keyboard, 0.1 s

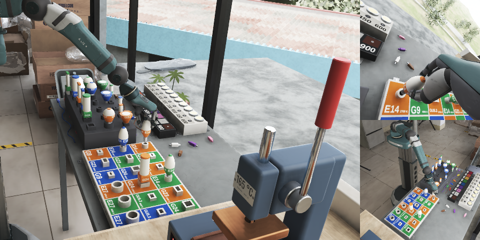R -74 651 1313, 1 100 4, 100 -1 0, 16, tips 15 26 124, 16 70 125, 6 44 65. Base. Camera 787, 4 42 90, 100 -10 0

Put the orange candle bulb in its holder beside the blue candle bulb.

> f2 s1 e1 x15
